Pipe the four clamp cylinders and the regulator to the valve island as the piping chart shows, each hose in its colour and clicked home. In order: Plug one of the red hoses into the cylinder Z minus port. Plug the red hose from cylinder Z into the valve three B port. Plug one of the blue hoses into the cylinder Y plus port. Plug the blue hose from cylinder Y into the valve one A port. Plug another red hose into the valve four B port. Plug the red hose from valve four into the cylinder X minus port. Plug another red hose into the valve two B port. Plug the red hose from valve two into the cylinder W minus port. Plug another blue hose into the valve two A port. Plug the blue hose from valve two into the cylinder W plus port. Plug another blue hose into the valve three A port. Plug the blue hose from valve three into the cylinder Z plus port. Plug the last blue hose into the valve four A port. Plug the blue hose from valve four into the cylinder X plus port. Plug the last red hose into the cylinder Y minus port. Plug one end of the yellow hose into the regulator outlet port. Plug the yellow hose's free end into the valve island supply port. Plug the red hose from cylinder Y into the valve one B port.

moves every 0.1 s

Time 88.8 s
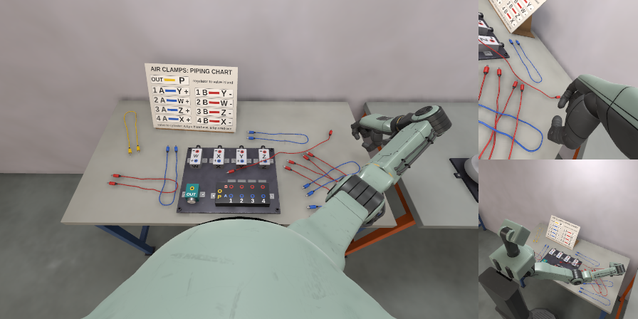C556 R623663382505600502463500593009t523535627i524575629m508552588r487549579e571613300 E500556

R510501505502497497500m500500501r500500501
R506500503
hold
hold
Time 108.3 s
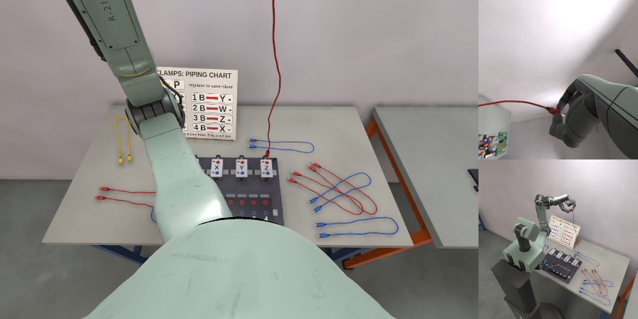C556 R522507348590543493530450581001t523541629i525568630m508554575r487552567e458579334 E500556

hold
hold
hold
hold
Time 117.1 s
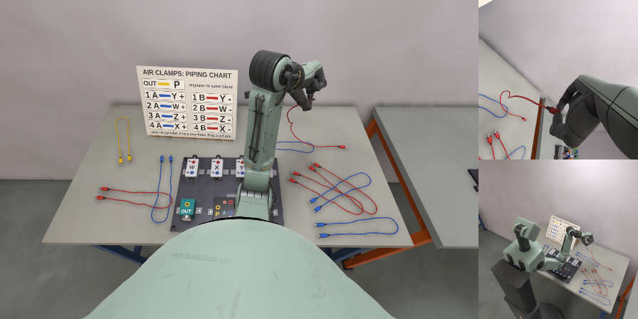C556 R558606376557582497533481593000t523542629i524568631m508554575r487552567e515639308 E500556

R519537485499492516500
R527538487499493515500
R531539490499493514500
R532540493500494513500
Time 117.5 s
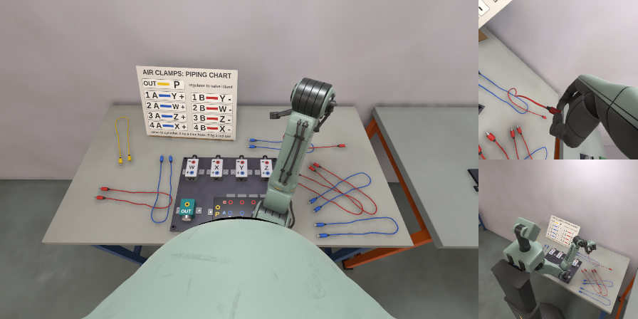C556 R567626370535594501523490597000t523542629i524568631m508554575r487552567e526645296 E500556

R533541496500495511500
R534541499499496510500
R534541502499496509500
R534542504500496507500
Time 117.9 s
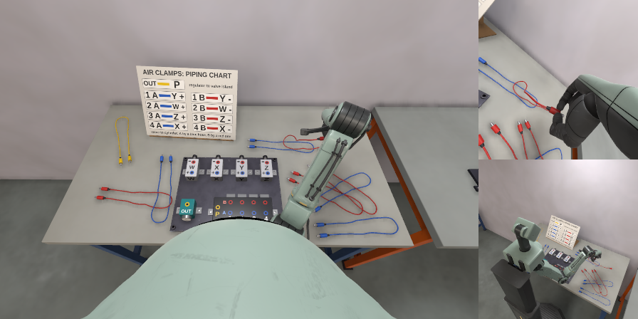C556 R581644369520598502518495598000t523542629i524568631m508554575r487552567e534648287 E500556

R534542505500497507500
R534542505500497507500
R534542504500497506500
R534542504499497506500
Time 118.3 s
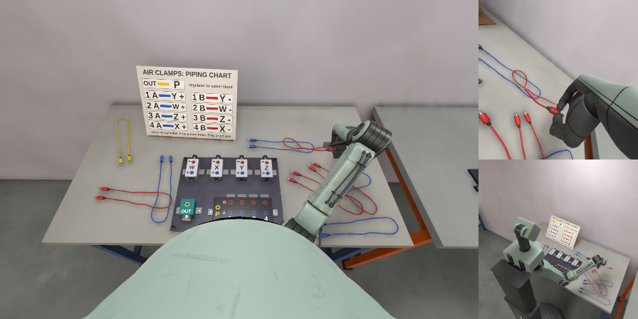C556 R594661371510600501514498599000t523542629i524568631m508554575r487552567e540646284 E500556

R533540504499497505500
R532537503500498504500
R530533501500499503500
R527529500
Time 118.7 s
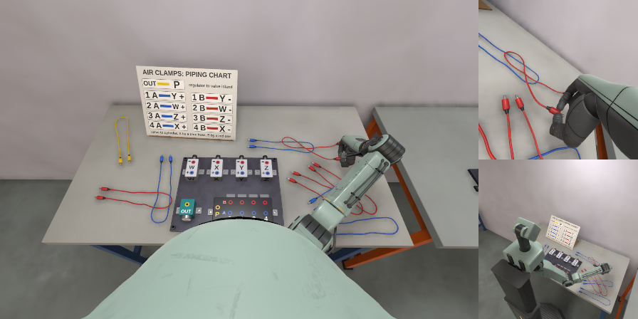C556 R609680372500600499510501600000t523542629i524568631m508554575r487552567e549641286 E500556

R522525499501500500500
R517521499
R511515500
R506511499
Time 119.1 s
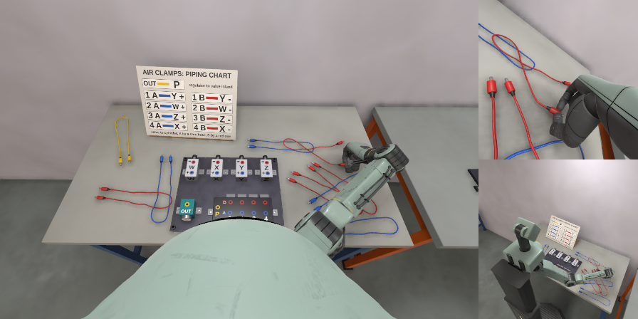C556 R616689372499600500510500600000t523542629i524568631m508554575r487552567e553638287 E500556

R503507499t500507497
R501504500t500504499i502493496
Rt499503499i501495496
R500501500
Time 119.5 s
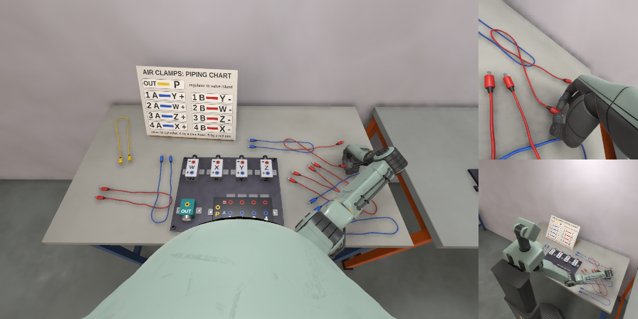C556 R617692372500600500510500600000t523541629i525568630m508554575r487552567e554638286 E500556

Rt500503499
hold
Rt500503499i501496498
Rt500501500i500499500
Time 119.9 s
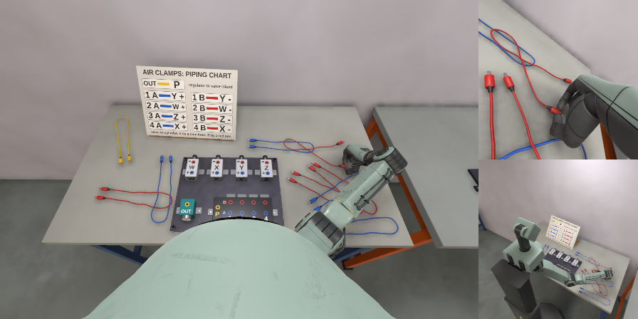C556 R617692372500600500510500600001t522541629i525568630m508554575r487552567e554638286 E500556

Rt500499500i500501500
hold
Rt500499500i500501500
Rt500499500i500502500
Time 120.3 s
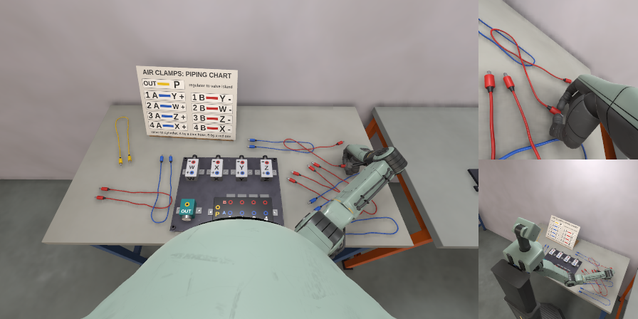C556 R617692372500600500510500600003t522540629i525569630m508554575r487552567e554638286 E500556

Rt500496500i500503500
Rt500493500i499508500m500499504r500498504
Rt500493500i499508500m500498508r500498506
Rt500497500m500499510r500499506
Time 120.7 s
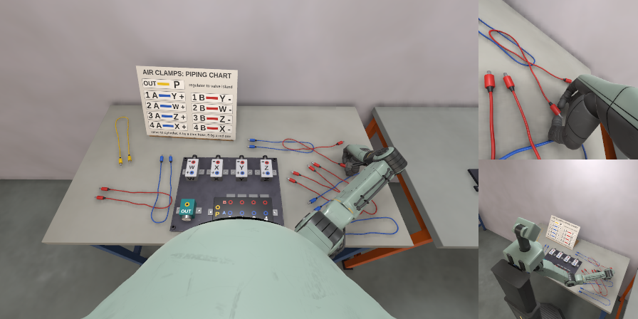C556 R617692372500600500510500600011t522534629i524576630m508553579r487550570e554638286 E500556

Rm500499509r500499507
Rm500500506r500499506
Rr500498505
Rm500500502r500499503
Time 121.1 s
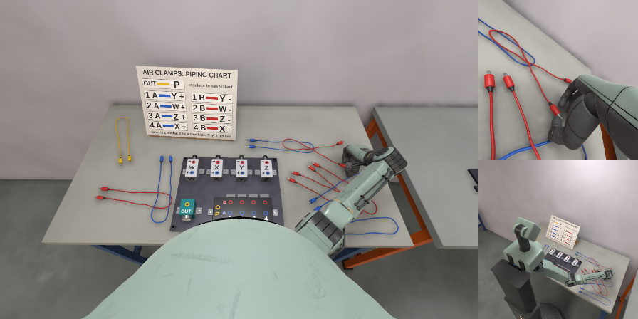C556 R617692372500600500510500600013t522534629i524579630m508552588r487549578e554638286 E500556

hold
hold
R500499500
R500495500
R501489500
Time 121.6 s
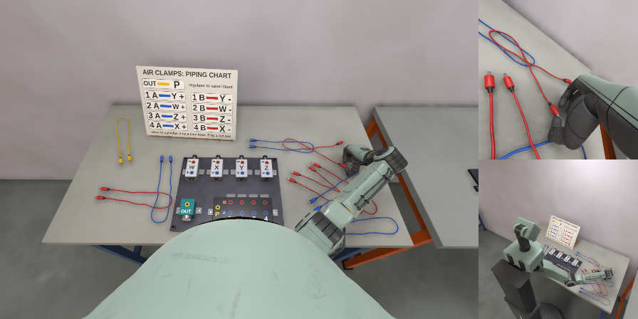C556 R617691372500600500510500600012t522534629i523579630m508552589r487548579e554638286 E500556

R503482499
R506477499
R509475499
R511476500
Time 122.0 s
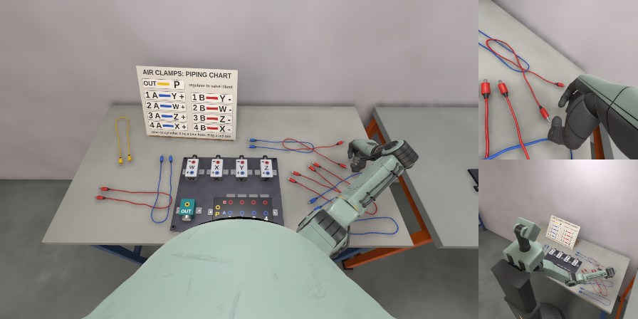C556 R620682372501600500510500600012t522534629i523579630m508552589r487548579e556636287 E500556

R509482500
R506488500
R502495499
hold
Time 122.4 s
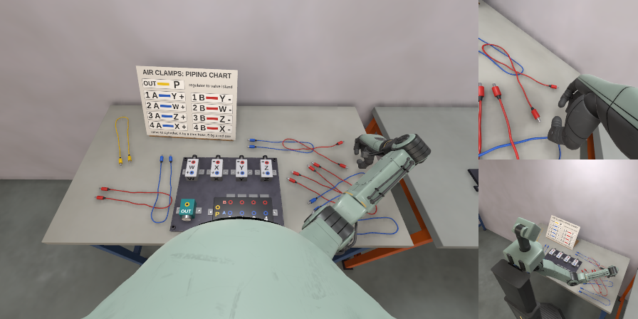C556 R623676372500600500510500600012t522534629i523579630m508552589r487548579e559634288 E500556

R500500500
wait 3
Rt500499501i499502503
Rt501492510i498511512
Rt500476519i496528519
